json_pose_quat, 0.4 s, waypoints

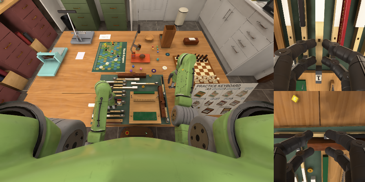R 474 -279 933, 0 0 -100, -100 0 0, 21, tips 18 -18 146, 18 18 147, -18 18 147, -18 -18 147. L 325 181 884, 1 0 -100, 100 0 1, 7, tips 18 11 146, 18 -12 146, -18 -12 146, -18 11 146. Base. Head 0 63. Camera 95 0 1565, 45 0 -89, 0 -100 0
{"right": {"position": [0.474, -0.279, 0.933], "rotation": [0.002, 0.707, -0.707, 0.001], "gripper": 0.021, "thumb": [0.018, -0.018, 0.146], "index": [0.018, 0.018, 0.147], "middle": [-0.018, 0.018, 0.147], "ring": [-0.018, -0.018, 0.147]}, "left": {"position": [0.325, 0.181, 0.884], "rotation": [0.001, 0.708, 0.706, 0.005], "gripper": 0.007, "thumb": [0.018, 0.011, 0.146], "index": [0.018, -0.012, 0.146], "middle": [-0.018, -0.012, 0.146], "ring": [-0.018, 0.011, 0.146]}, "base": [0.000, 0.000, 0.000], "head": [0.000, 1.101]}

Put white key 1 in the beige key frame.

{"right": {"position": [0.474, -0.280, 0.933], "index": [0.018, 0.019, 0.147], "middle": [-0.018, 0.019, 0.147], "ring": [-0.018, -0.019, 0.147]}, "left": {"position": [0.342, 0.148, 0.927], "rotation": [-0.001, 0.581, 0.814, 0.003], "gripper": 0.000, "thumb": [0.018, -0.006, 0.138], "index": [0.018, 0.012, 0.134], "middle": [-0.018, 0.011, 0.135], "ring": [-0.018, -0.011, 0.134]}, "head": [0.000, 1.098]}
